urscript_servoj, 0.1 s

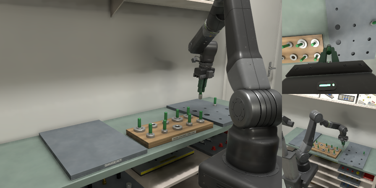R joints 32 34 84 4 55 -29, 474 -321 167, 14 -2 -99, -10 -100 1, 14. Torso joints 501. Base. Camera -213 694 420, 74 -64 -23, -65 -76 0
servoj([0.5594, 0.5914, 1.4671, 0.0705, 0.9528, -0.4980])
rq_move(223)
set_torso([0.501])
set_base([0.000, 0.000, 0.0000])

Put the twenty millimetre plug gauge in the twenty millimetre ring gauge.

servoj([0.4530, 0.5389, 1.5547, 0.0607, 0.9135, -0.3890])
rq_move(255)
set_base([0.000, 0.000, -0.0003])
